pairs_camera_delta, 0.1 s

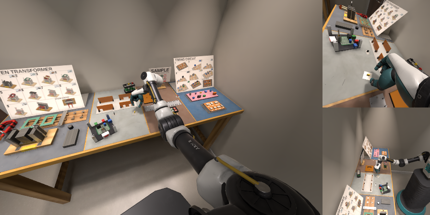R -172 -18 744, -17 83 52, -96 -27 11, 17, tips 15 25 124, 15 69 126, 7 43 75, -10 40 66, -22 39 59. Base. Head -30 38. Camera 566, 4 -74 -67

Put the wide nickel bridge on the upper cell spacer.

position x=-14 y=+9 z=+9 rotation rx=+1.2 ry=-1.8 rz=-2.3 grip=+1 thumb thumb_x=+0 thumb_y=+0 thumb_z=+0 index index_x=-1 index_y=+0 index_z=+0 middle middle_x=+0 middle_y=+1 middle_z=+0 ring ring_x=+0 ring_y=+0 ring_z=+1 little little_x=+0 little_y=+0 little_z=-1 | base forward=+0 left=+0 turn_left=+0.0 | head pan=+0.1 tilt=+0.0
